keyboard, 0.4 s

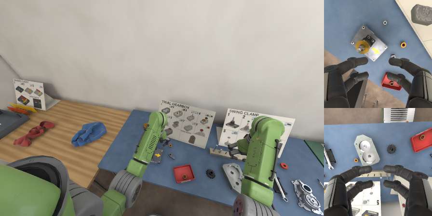R 407 609 281, 0 100 0, -97 0 24, 22, tips 18 -19 131, 18 19 130, -18 19 130, -18 -19 131. L -22 691 395, -1 100 0, 90 1 44, 41, tips 18 29 131, 18 -28 131, -18 -28 131, -18 28 131. Base. Camera 839, 0 67 74, 100 0 0

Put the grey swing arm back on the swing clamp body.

R> d1 L> d76 f66 s8 q12 x10 thumb 0 -1 0 index 0 4 0 middle 0 4 0 ring 0 -4 0
